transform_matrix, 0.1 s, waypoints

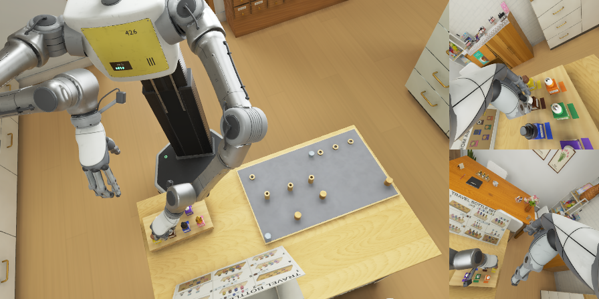R 562 10 548, 0 0 -100, 100 0 0, 104, tips 9 -10 133, 25 112 135, 7 113 135, -11 113 131. L 589 16 89, 1 1 -100, -54 84 0, 16, tips 16 -32 134, 27 -63 135, 6 -65 135, -11 -47 60. Base. Camera 951 365 1253, -51 -9 -86, 5 99 -13
right matrix: 0.000 1.000 -0.001 0.562 1.000 0.000 -0.001 0.010 -0.001 -0.001 -1.000 0.548; gripper: 0.104; thumb: 0.009 -0.010 0.133; index: 0.025 0.112 0.135; middle: 0.007 0.113 0.135; ring: -0.011 0.113 0.131
left matrix: -0.839 -0.544 0.009 0.589 -0.544 0.839 0.006 0.016 -0.011 0.000 -1.000 0.089; gripper: 0.016; thumb: 0.016 -0.032 0.134; index: 0.027 -0.063 0.135; middle: 0.006 -0.065 0.135; ring: -0.011 -0.047 0.060
base: 0.000 0.000 0.000

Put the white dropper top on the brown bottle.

left matrix: -0.989 0.147 -0.002 0.588 0.147 0.989 0.001 0.018 0.002 0.001 -1.000 0.087; gripper: 0.002; thumb: 0.014 -0.049 0.129; index: 0.024 -0.054 0.133; middle: 0.006 -0.060 0.133
